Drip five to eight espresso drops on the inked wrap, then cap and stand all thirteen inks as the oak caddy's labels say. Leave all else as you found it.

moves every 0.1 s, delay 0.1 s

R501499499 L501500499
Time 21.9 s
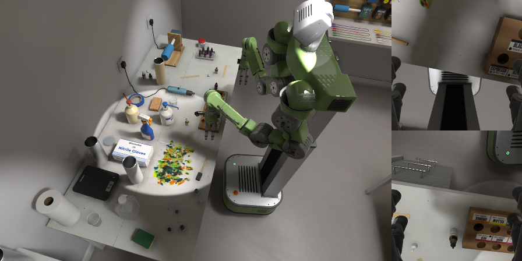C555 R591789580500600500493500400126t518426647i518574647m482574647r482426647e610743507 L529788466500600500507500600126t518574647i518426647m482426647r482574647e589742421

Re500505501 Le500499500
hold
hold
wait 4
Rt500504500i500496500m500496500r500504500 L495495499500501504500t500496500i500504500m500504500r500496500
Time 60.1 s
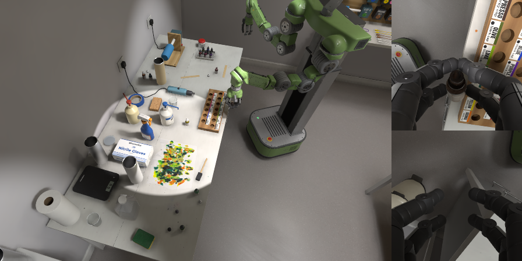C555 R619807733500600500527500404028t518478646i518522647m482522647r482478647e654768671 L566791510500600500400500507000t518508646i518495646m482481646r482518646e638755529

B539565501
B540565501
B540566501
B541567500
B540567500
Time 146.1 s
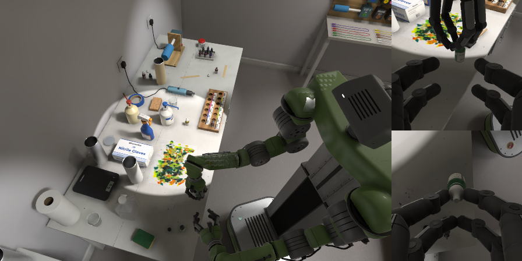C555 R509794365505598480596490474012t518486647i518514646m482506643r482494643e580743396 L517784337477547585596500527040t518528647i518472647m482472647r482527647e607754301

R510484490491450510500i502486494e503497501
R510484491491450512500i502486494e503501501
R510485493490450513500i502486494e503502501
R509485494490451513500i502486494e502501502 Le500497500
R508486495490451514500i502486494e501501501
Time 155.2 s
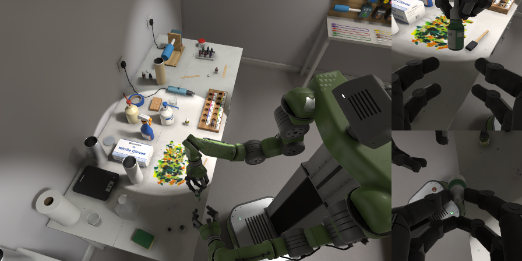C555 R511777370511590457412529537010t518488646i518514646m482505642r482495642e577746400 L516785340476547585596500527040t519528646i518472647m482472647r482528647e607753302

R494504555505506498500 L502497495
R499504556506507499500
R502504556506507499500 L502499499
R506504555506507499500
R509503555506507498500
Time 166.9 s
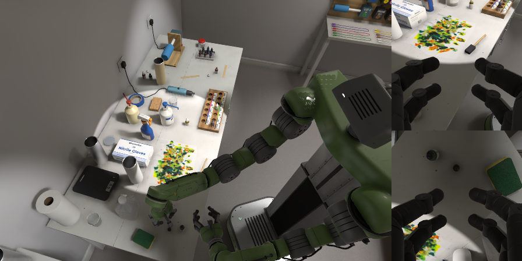C555 R471780335500600500417500444029t518478646i518522646m482522646r482479646e540728370 L517777337476547585596500527040t519528646i518472647m482472647r482528647e607751302

hold
R501501501 L501501500
R501506501e499506500 L501506500e498507499
R501514501e499514500 L501514500e498515499
R502521501e499520500 L501521501e498521500
R501526500e499522500 L500526501e498522500
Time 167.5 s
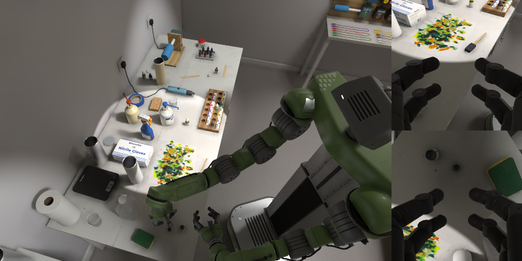C555 R471783336500600500417500445029t518478646i518522646m482522646r482479646e540731370 L517780337476547585596500527040t519528646i518472647m482472647r482528647e607754302

R501525500e499522500 L501525501e498522500
R501522500e499521500 L501522500e498522500
R501520501e499521500 L501521500e498522499
R502521501e499521500 L501521500e498522499
R502521501e499521500 L501521501e498522500
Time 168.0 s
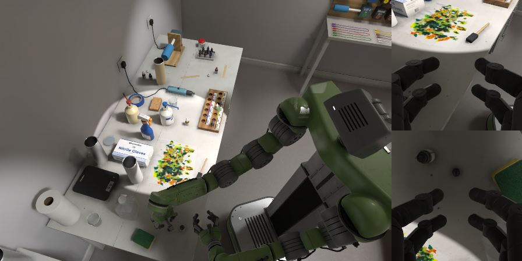C555 R471796336500600500417500445029t518478646i518522646m482522646r482479646e540743370 L517793337476547585596500527040t519528646i518472647m482472647r482528647e607766302

R501520501e498521500 L501521501e498521500
R501520501e498521500 L501521500e498522500
R501518500e498520500 L501518500e498522499
R501511500e498515499 L501511500e498517500
hold
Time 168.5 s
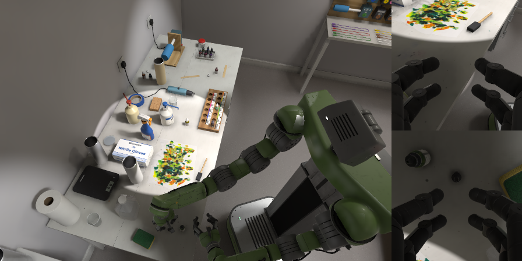C555 R471807336500600500417500445029t518478646i518522646m482522646r482479646e540755370 L517804337476547585596500527040t519528646i518472647m482472647r482528647e607778302

R501499501
hold
hold
hold
R501504500500498500500
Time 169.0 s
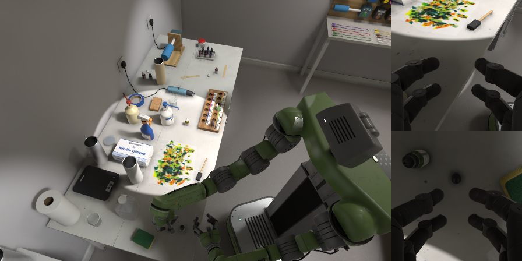C555 R471808336500600500417500445029t518478646i518522646m482522646r482479646e540756370 L517805337476547585596500527040t519528646i518472647m482472647r482528647e607780302

R501510500500496500500 L501500501
R501518500500494500500
R501525500499493500500
R501528500499493500500
R501527500500495500500
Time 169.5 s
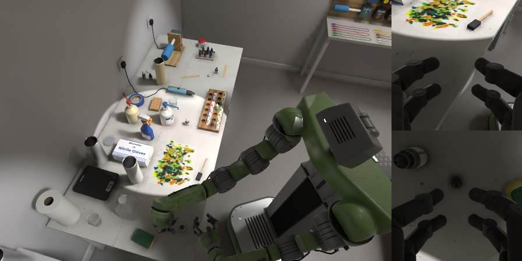C555 R471815335500600500421500438029t518478646i518522646m482522646r482479646e540758370 L517805337476547585596500527040t519528646i518472647m482472647r482528647e607780302

R501521500500497500500
R501515500t500502500i500498500m500498500r500502500
R501508501t500508500i500493500m500495500r500504500
R501503501t500509500i500490500
Rt500504500i500496500m500496500r500504500
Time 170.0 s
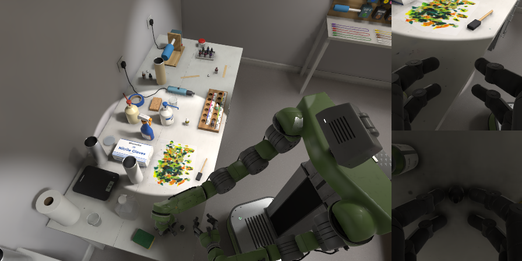C555 R471825335501600500425501434024t518480646i518520646m482521646r482480646e540760370 L517805337476547585596500527040t519528646i518472647m482472647r482528647e607780302

Rt500503500i500496500m500496500r500504500
Rt500499500i500501500m500496500r500504500
Rm500496500r500504500
Rt500511496i500484494m500487495r500514495
Rt500522489i500470484m500474486r500527485
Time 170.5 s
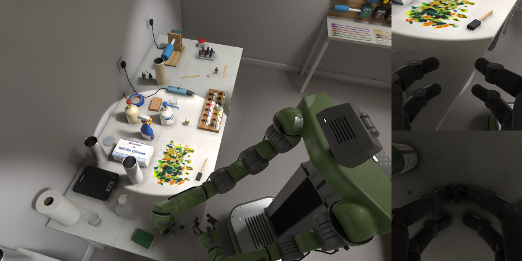C555 R471825335500600500425500434016t518484647i518516646m482515646r482486646e540760370 L517805337476547585596500527040t519528646i518472647m482472647r482528647e607780302

Rt500527486i500464479m500468480r500531480
Rt500523488i500468482m500478487r500521487
Rt500521490i500470485m500480490r500519490 L501500499
R501496501t500520491i500471486m500482491r500517491 L503500493
R502491501500499501500t500519491i500472486m500483491 L505499485
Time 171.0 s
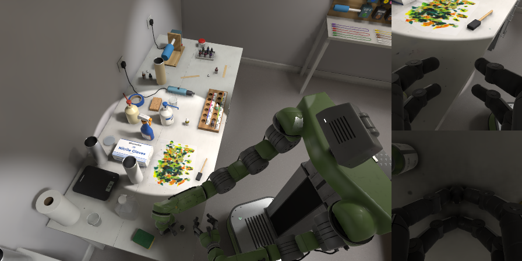C555 R471826335501600500425500434011t518487646i518514645m482506642r482495642e540760370 L517805337476547585596500527040t519528646i518472647m482472647r482528647e607780302

R503481500500496501500t500518492i500473487r500516492 L509499472
R506472499500491500500t500517492i500475488m500486493r500514493 L512500460
R511466498500479500500t500516493i500477489m500488494r500512494 L513500456
R517466497500468500500t500515493i500478490m500489494r500511494 L511499460
R523468495501458499500t500514494i500479491m500490495r500510495 L508499473
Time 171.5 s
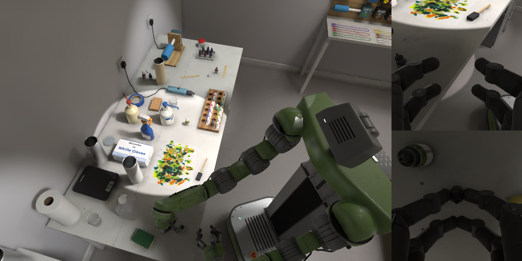C555 R473815335500600500436500423011t519487646i518514646m482506643r482495643e542760370 L521805321476547585596501527040t519528646i518472647m482472647r482528647e608778298

R526470494501453499500i500480491 L505499485
R525474494501455499500m500491496r500509496 L503499494
R522478495500461499500t500513495i500481492
R516485497500473499500
R510491499500485499500i500482492m500492496r500508496
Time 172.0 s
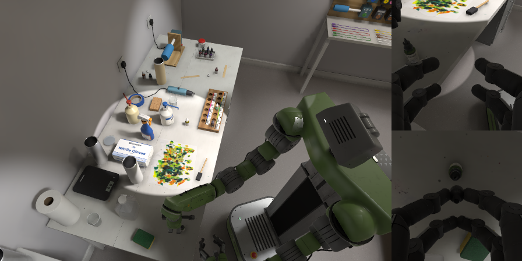C555 R484801332500600500506500400012t519487646i518514646m482506643r482495643e549758370 L524805313476547585596500527040t519528646i518472647m482472647r482528647e607777295

R504496500501493500500t500512495i500483493r500507497
Ri500484493m500494497r500506497
Rt500511495i500485494
Rm500495498r500505498
hold
